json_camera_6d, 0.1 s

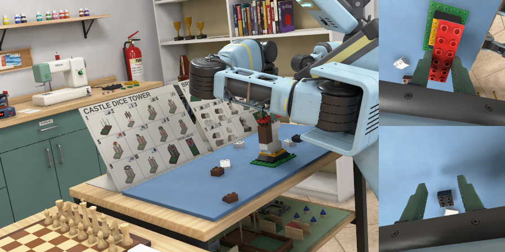R 438 -26 1728, 12 96 24, 73 8 -68, 48. L 254 -31 1493, 12 96 24, 70 9 -70, 31. Base. Camera 1328, -12 -97 -23
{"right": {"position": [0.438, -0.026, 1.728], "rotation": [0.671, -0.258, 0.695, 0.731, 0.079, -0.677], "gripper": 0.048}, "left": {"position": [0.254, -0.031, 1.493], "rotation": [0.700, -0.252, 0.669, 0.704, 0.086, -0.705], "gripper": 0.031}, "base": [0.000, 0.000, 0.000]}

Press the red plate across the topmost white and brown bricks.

{"right": {"position": [0.438, -0.025, 1.728], "rotation": [0.671, -0.258, 0.695, 0.731, 0.078, -0.678], "gripper": 0.048}, "left": {"position": [0.255, -0.028, 1.491], "rotation": [0.700, -0.252, 0.668, 0.704, 0.080, -0.706], "gripper": 0.000}, "base": [0.000, 0.000, 0.000]}
